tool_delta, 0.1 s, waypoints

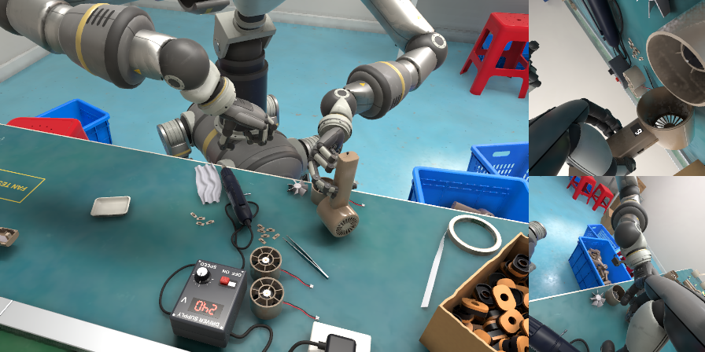R -24 427 575, 0 100 -3, 95 0 31, 31, tips 12 9 91, 13 69 92, 5 36 63, -8 34 56, -18 33 50. L 142 458 504, 41 19 -89, 91 1 42, 26, tips 13 -19 105, 20 -58 106, 5 -58 106, -8 -36 47, -18 -35 43. Camera 1316, 1 65 76, 100 -2 0

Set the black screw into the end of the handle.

R511478539500496500499t500501500i500500500m500500499r500500500l500500500 L503486502501499500486t503472490i498516495m499513495r500501501l501501501
